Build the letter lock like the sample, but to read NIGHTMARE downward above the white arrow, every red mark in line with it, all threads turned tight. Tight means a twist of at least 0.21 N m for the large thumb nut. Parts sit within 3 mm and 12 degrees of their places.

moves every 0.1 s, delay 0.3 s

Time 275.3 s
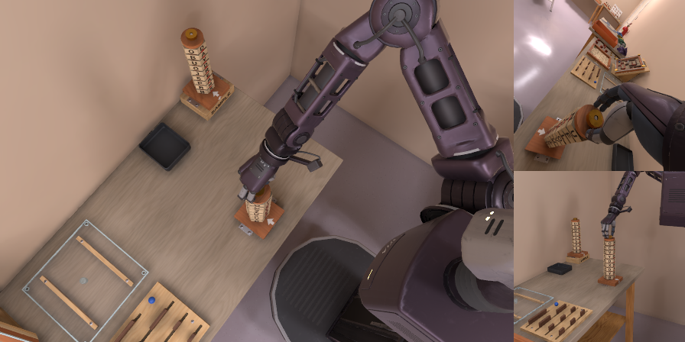C571 R506698311500600500425500434050t511509604i521571605m506571605r491534550l481535545e559604351

Rr500500502e502503503
Rl500500502
hold
hold
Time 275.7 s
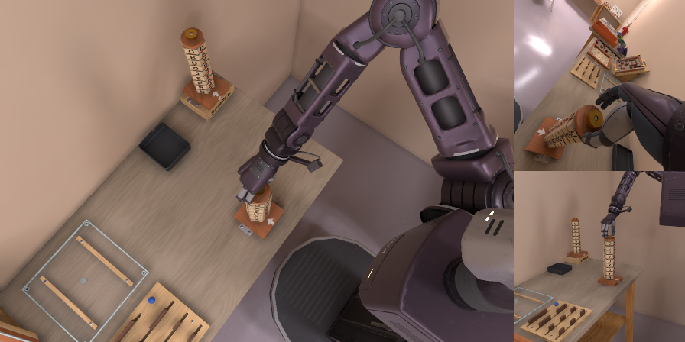C571 R506698311500600500425500434053t513507604i520572606m506572605r491534555l482533549e559605351

R499500498500493499500t500504500i500497500m500496500
R499500498500487500500t500505500i500496500m500495500
R500499502500484500500t500505500i500496500m500495500
R501499501500483500500t500504500i500495500m500496500
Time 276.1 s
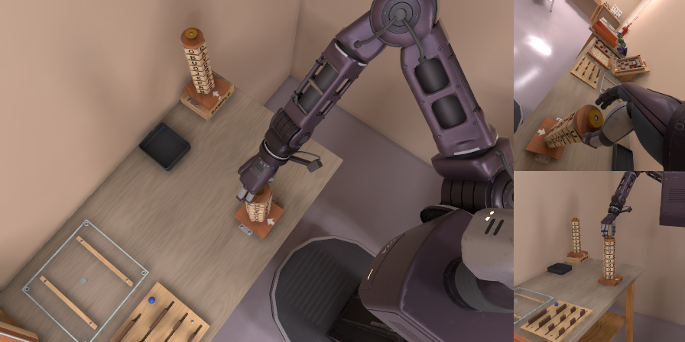C571 R506698310500600500427500432051t513508604i520571606m506571605r491533555l482533550e561608354

R500499498500482500500t500505500i499497500
R499500497500480500500t500502500i500498500e500523505
R500500498500470500500t500507499i499496499m500496499l500500499
R500500499500458500500t500499500i500499500m500499500l501500500e484528497
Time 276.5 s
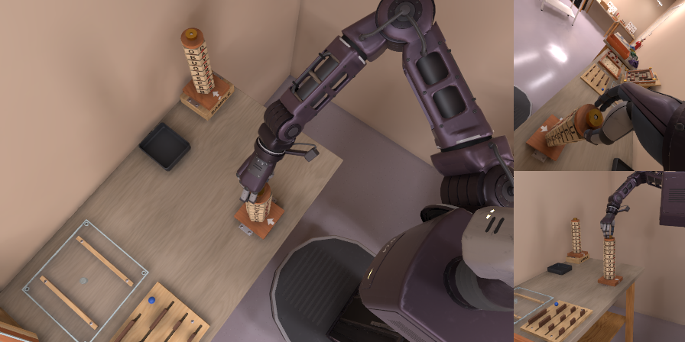C571 R506698311500600500444500417040t513513604i520566606m506566605r491533555l482533550e566624362

R500500499500451500500
R499500498500449500500e469516485
R500500498500448500500m500501500e465508480
R500499498500448500500e461495474
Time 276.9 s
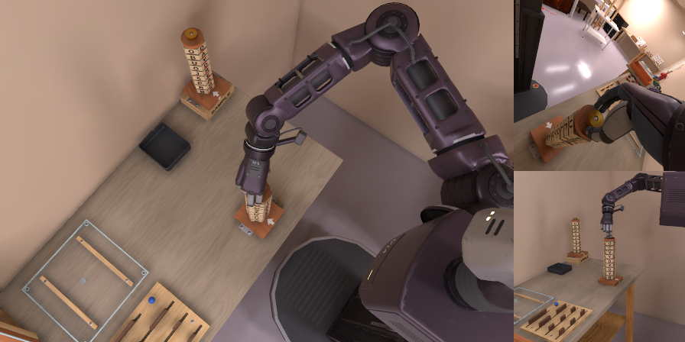C571 R506698311500600500491500400036t513515604i520564605m506564605r491533555l482533550e561634361

R501499498501447500500e460480468
R501500498501451500500e461467462
R500500499501467500500e474470470
hold
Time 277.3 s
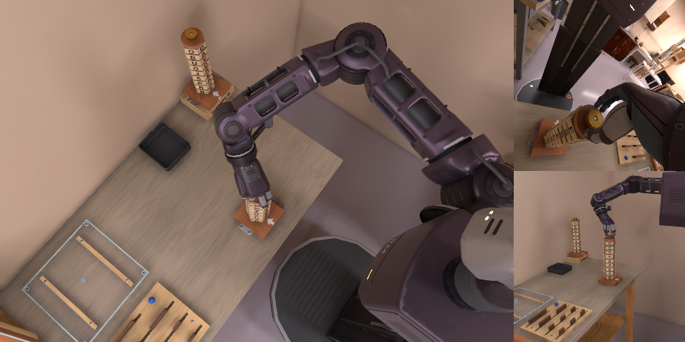C571 R506698311500600499557499418038t513514604i520565606m506565605r491533555l482533550e547633352

hold
Rt500505500i500495500m500496500
R501500499500500500500
Rt500505500i500494500m500496500
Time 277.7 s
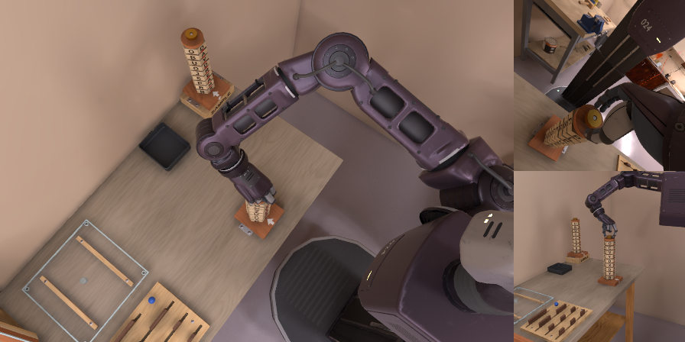C571 R505698310500600500578500438038t513514604i520565606m506565605r491533555l482533550e540626344

R500499498t500504500i500494500m500496500
Rt500504500i500494500m500496500
Rt500504500i500498500m500496500
Rt500499500i500499499m500496500
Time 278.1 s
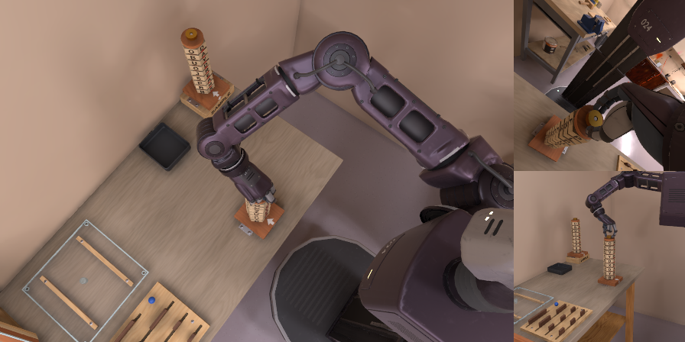C571 R506698311500600500579500438027t513519604i520558606m506560605r491533555l482533550e540626344

Rt500502499i500496499m499500500
Rt501511497i499492498m499496498r500500499l500500499
R500500499t502520494i498488497m500492497r500500498l500500498
R500500499500504500500t502524492i498486496m500489496r500500497
R500500498500522500500l501500498e511496510
R500500498500542500500r500500498l501500498e525499523
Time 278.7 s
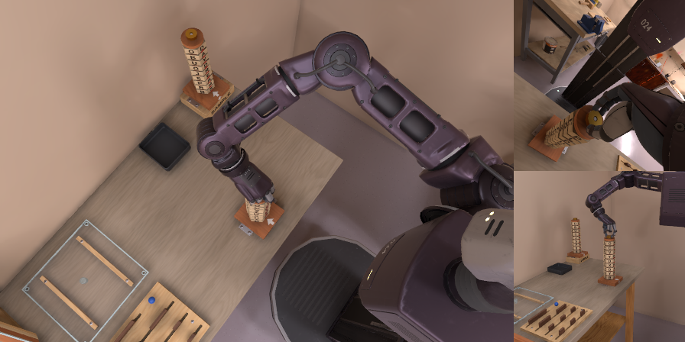C571 R506698311500600500579500438022t513521604i520556605m505557605r491533554l482533549e540626344

R500500499500555500500r500500498e539509535
R500499498500555501500t506523492i497488496r500500498l500500498e543516536
R499499498500537500500t510523493r500500498l500500498
hold
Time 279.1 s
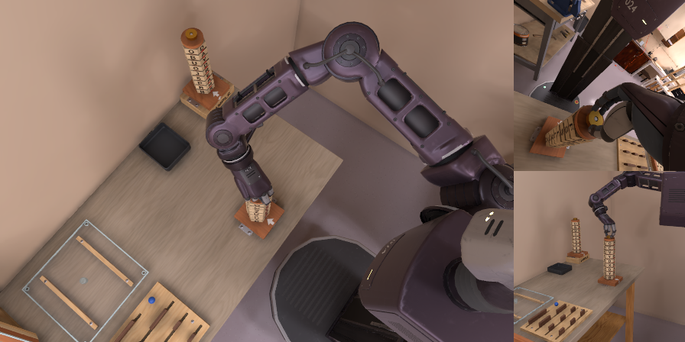C571 R506698311500600500543500410021t507522604i522554605m505557605r492533551l483533547e548626352

R499499498500503500500t514522493m499489496r500501498l500501498
Rt515522493i497488496
hold
R500500499500512500500t515522492i496487495r500501499l500501499
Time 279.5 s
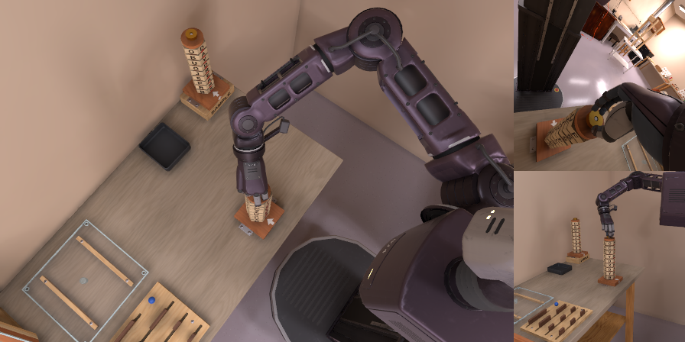C571 R506698311500600500512500401019t505524603i521554605m506556605r492533550l482533545e555629357

R500500499500531500500e521495511
R501499499500536500500t516523492r500501499
R501499499500523500500
hold
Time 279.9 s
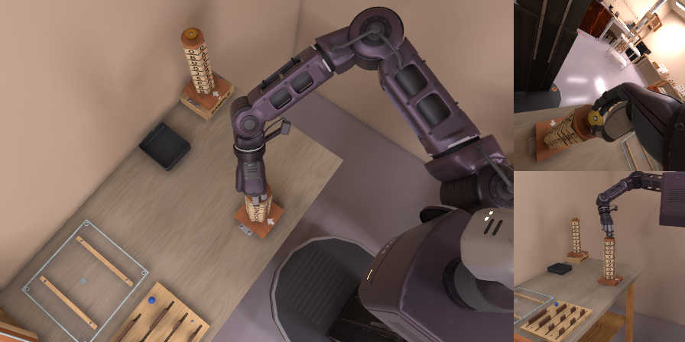C571 R505698311500600500495500400019t507523604i521555605m505556605r492535548l482535543e559628359

R500500499500502500500t518523491m499489495r500501499
hold
R501499499t513518495i498489497m500492497
Rt505506499i499496499m500497499
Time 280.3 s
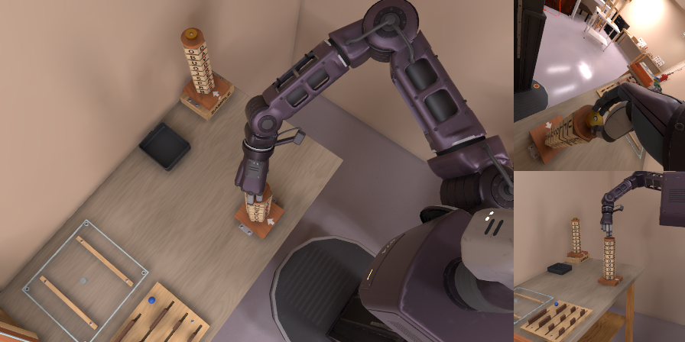C571 R505698311500600500476500403019t506523603i520555605m505556605r492536547l482535543e562626360

Rt500499500i500501500m500501500r500499501
Rt501496500i500503500m500503500
Rt502495500i500505500m500505500
Rt505490501i500510500m500509500r500499503l500500502
Rt506493501i499508500m500506500l500499503
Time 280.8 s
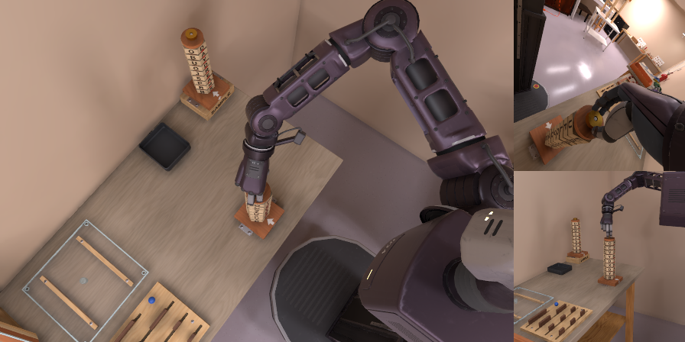C571 R506698311500600500476500403024t504521603i521557606m505558605r492535547l482535543e562626360

Rt505496501i499504500m500502500r500499506l500498505
R500500498t503499500l500499503
Rt502500500l500500502
Rt502506500i500494500m500495500r500500502l501500503
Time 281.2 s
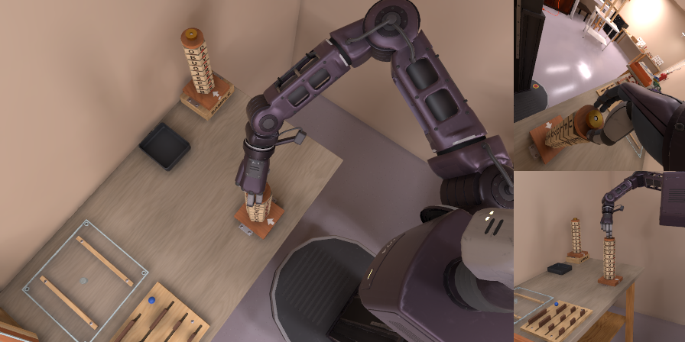C571 R506698311500600500475500403040t510513604i520566606m505566605r492534551l482533546e562626360

Rt501505500
Rt501505500i500494500m500495500
Rt500504500i500494500m500495500
Ri500494500m500495500
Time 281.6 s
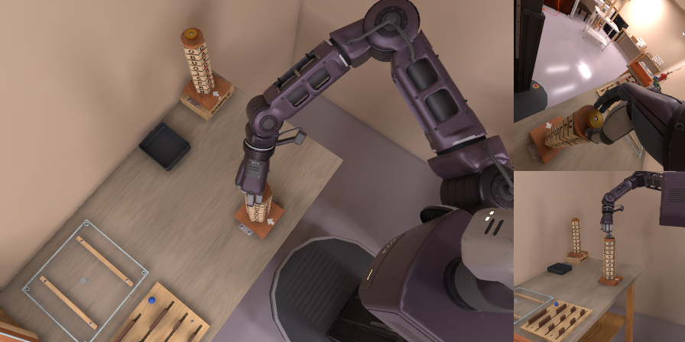C571 R506698311500600500475500403032t512517604i520561606m505561605r492534555l482533550e562626360

Rt500503500i500493499m500495500
Rt500501500i500497499m500499500
Rt501513497i499493498m500495498r500500499l500500499
Rt502525492i498488496m500489495r500500498l500500498
Rt503531487i497484494m499485493r500500497
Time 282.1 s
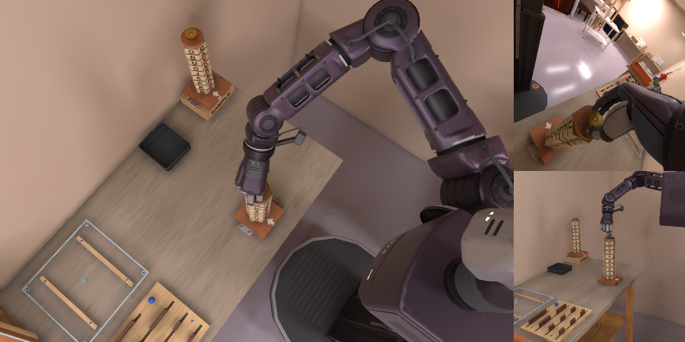C571 R506698310500600500475500403024t513519605i521555606m505557606r492534555l482533550e562626360

Ri497484494l501500498
R500499499500504500500t503530488i497482494m499483493r500500498l501500498
R499499499500508500500r500500498
R499499499500510500500t504530487r500500498l500500498
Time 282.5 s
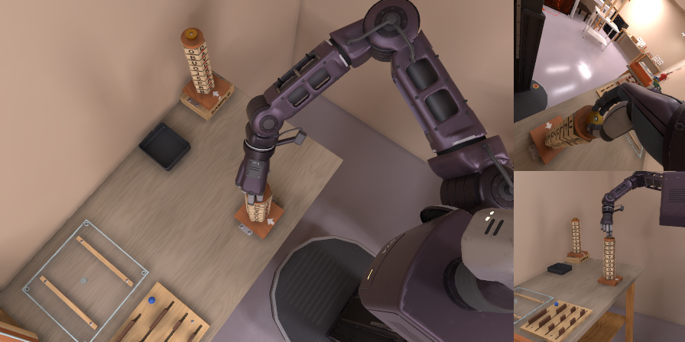C571 R506698311500600500475500403020t513523604i520555605m504556605r492534553l482533548e562626360

R499500499500510500500
R499500500500511500500i497484494r500500498l500500498
R499499500501511500500
R498500500501511500500
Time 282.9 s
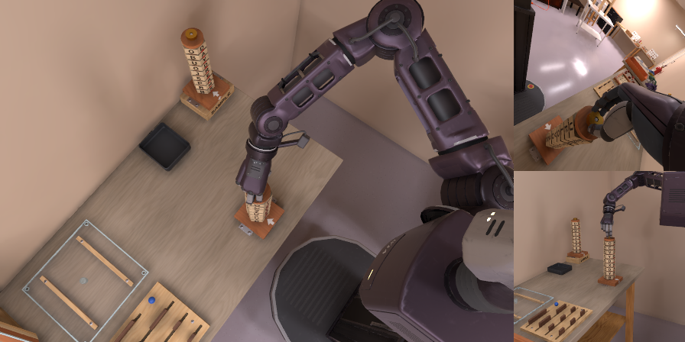C571 R506698310500600499465500406020t510522604i521553606m504556605r492533550l483533546e563625361

R498500500500511501500t509530487m500482492r499501499l500501499
R498500500500511501500e503495500
R498500500500511500500
R498500500500511500500e501492498
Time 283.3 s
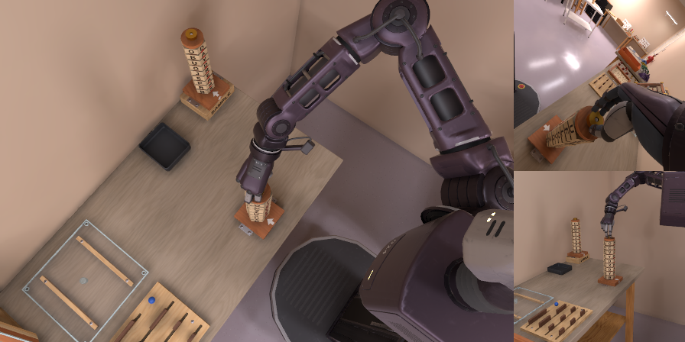C571 R506698310500600500452500412020t508523604i521553606m503557606r492533549l482533544e564621360

R498500500501511500500t511530487r500501499l500501499e499489496
R498500500501511500500
R498500500500512500500t514530487i496484493r500501499
R497500500500512500500e494481490
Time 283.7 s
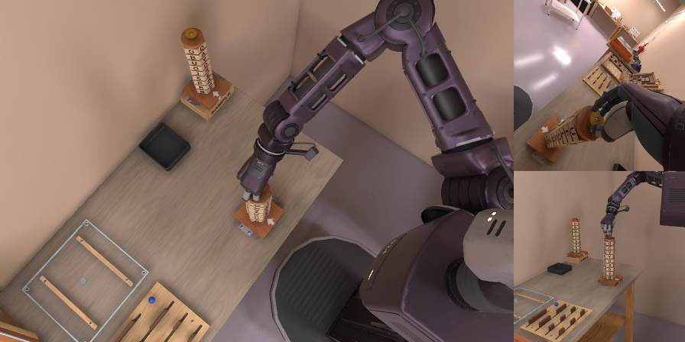C571 R506698310500600500441500420019t507523604i521553605m503556606r492534548l482534544e565619360

R497500501500512500500e492479488
R496500502501512501500t517531487r500501500e489476484
R497500501500511500500e488475481
Rt518531486i495484493m501482491
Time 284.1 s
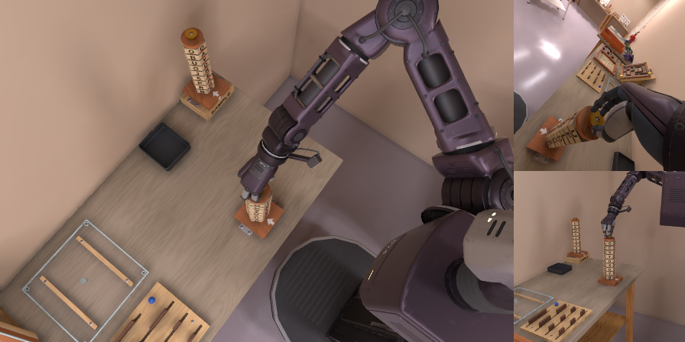C571 R506698310500600500430500429018t505523603i522552605m503557606r492535547l482535543e563612356

hold
R497499502500502500500t520531485
hold
Rt521532485
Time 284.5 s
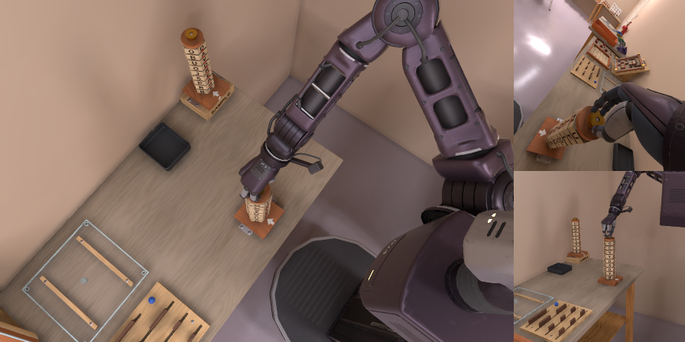C571 R506698310500600500424500435018t505523603i522551605m504557605r492536547l482535543e560606352

hold
Rt512517495i497492497m500490496
Rt499500500i500499500m500499500
Rt499498500i500502500m500502500
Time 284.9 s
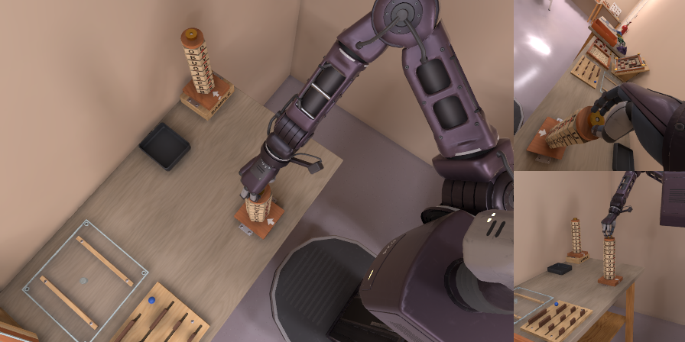C571 R506698310500600500424500435018t506523603i522551605m504557605r492536547l482535543e559605351

Rt500496500i500504500m500504500
Rt503490500i500511499m500510499r500500501l500500501
Rt506488501i500515500m501509500r500499504l500500503
Rt506492501i498512500r500499503l500499503
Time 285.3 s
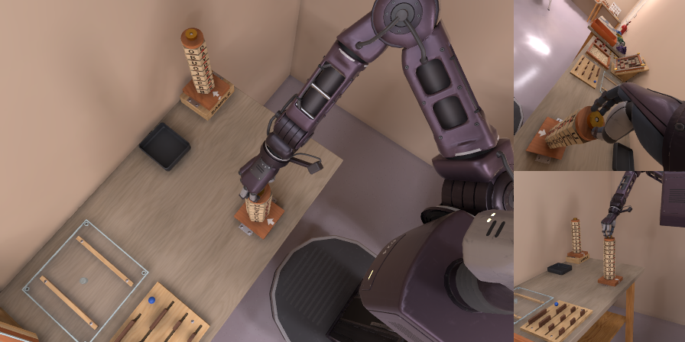C571 R506698310500600500424500436024t504520603i522555605m504559606r492536547l482535543e559605351

Rt505497501i498505500m501501500r500499505l500499503
Rt503500500i498500500r500499504l500499502
Rr500499504
R502494501t501489500i500510500m500511500l501499503e513508512
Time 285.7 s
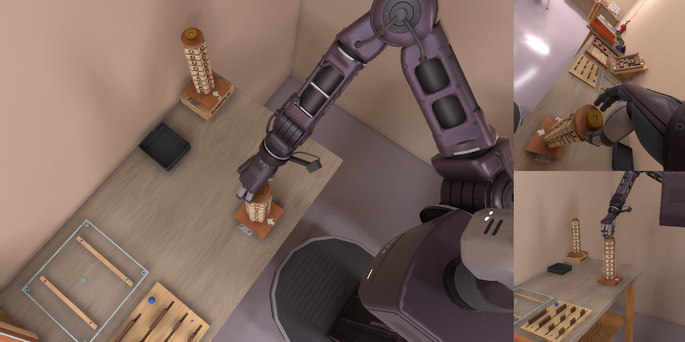C571 R506698311500600500423500436046t511510604i521569605m505568605r492535551l482534546e559605351

R507483507t501479499i500521499m500522500e533516525
R514474516i500518499l500500501e551524533
R522472525l500500501e562529533
R526474531e562528526
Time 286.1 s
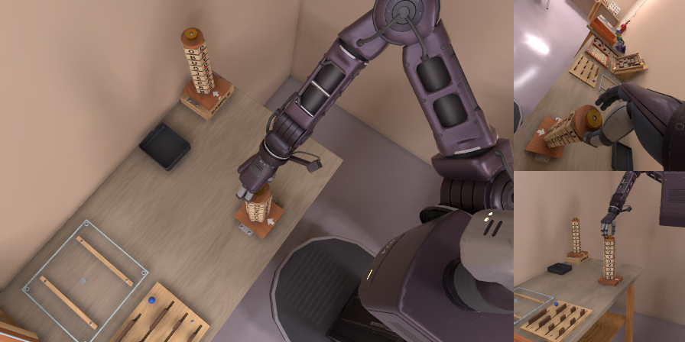C571 R506696312500600500423500436066t512500605i520579606m505579606r492534555l482533549e565608355

R527478533i500501500
R523481528
R518484522
R511488514
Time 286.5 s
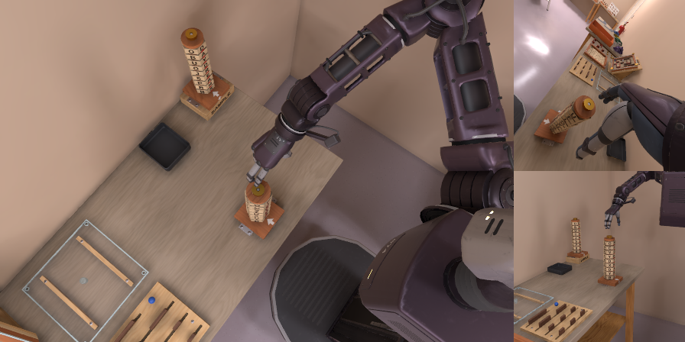C571 R516685324500600500423500436081t513489603i520589604m505589605r492534555l482533550e588617366

R505494506
hold
hold
hold
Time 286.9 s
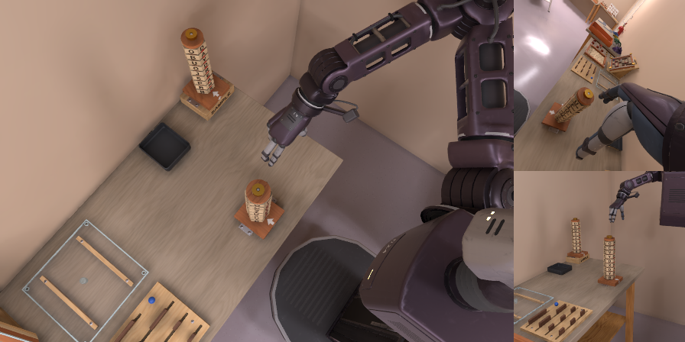C571 R521681330500600500423500436081t513489603i520589604m505589605r492534555l482533550e598620366

hold
R500500500
R499500500
hold
hold
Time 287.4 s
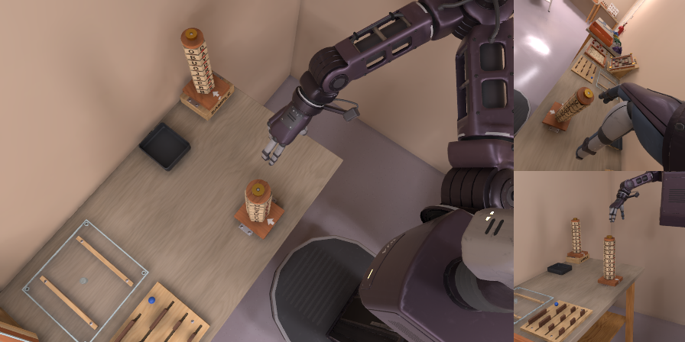C571 R521681330500600500423500436081t513489603i520589604m505589605r492534555l482533550e598620366

hold
hold
hold
hold
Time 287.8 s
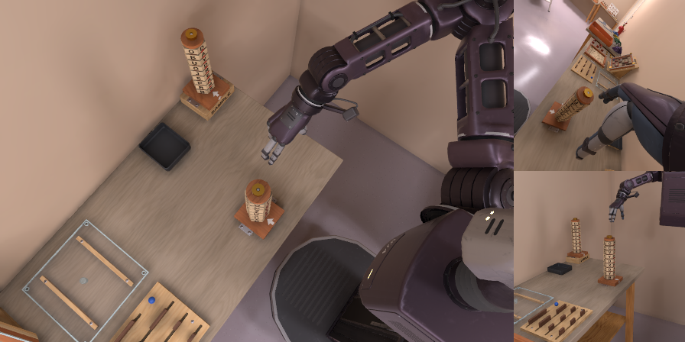C571 R521681331500600500423500436081t513489603i520589604m505589605r492534555l482533550e598620366

hold
hold
hold
hold
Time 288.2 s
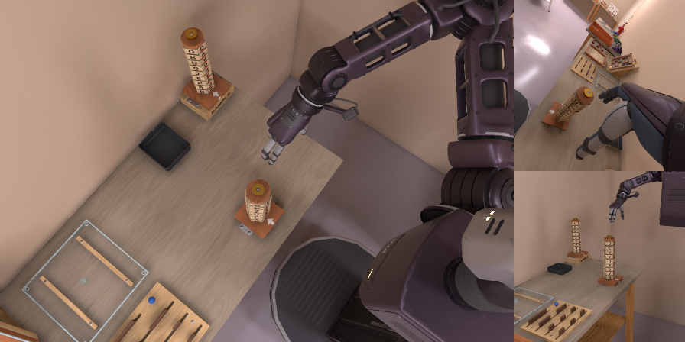C571 R521681331500600500423500436081t513489603i520589604m505589605r492534555l482533550e598620366

hold
hold
hold
hold
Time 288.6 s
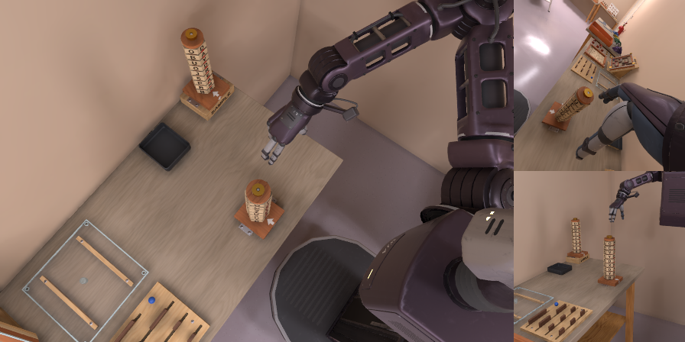C571 R521681331500600500423500436081t513489603i520589604m505589605r492534555l482533550e598620366

done
